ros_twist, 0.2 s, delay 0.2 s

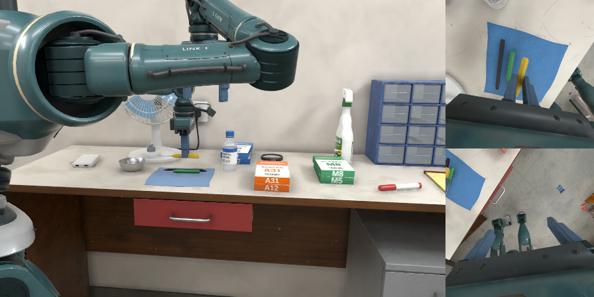R 380 -172 395, 0 0 -100, 0 -100 0, 110. L 549 95 182, 0 -1 -100, -76 -65 1, 13. Base. Camera -247 -827 469, 71 67 -22, 69 -72 1

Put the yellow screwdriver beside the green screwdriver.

right_twist: {linear: {x: 0.000, y: 0.000, z: 0.000}, angular: {x: 0.00, y: 0.00, z: 0.00}}
right_gripper: {position: 0.110}
left_twist: {linear: {x: -0.010, y: 0.000, z: -0.087}, angular: {x: 0.00, y: 0.00, z: 0.02}}
left_gripper: {position: 0.008}
cmd_vel: {linear: {x: 0.000, y: 0.000}, angular: {z: 0.00}}
